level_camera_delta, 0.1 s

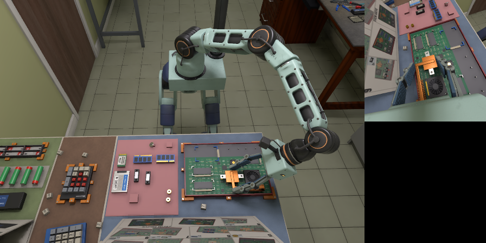R 169 743 324, -65 76 -2, -1 1 100, 66. Base. Camera 1648, -1 80 60, 100 2 0

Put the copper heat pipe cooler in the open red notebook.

R500503500500500500491 B500500500
